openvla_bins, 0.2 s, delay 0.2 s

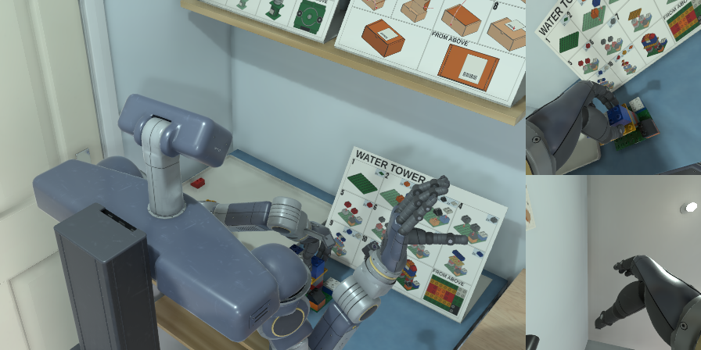R 314 62 1125, 91 -29 -30, -39 -83 -39, 96, tips 15 -12 123, 21 106 124, 4 106 125, -13 107 122, -28 104 102. L 129 211 1642, 0 82 57, -62 45 -64, 38, tips 15 -20 124, 24 -73 125, 6 -73 125, -10 -40 66, -22 -39 59. Base. Camera 1229, 1 -82 -58

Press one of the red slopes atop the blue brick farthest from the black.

128 128 128 128 128 128 255 128 128 128 128 128 128 128 128 128 128 128 128 128 128 128 124 113 123 128 128 128 107 128 128 128 128 127 128 128 127 128 128 128 128 128 128 128 128 128 128
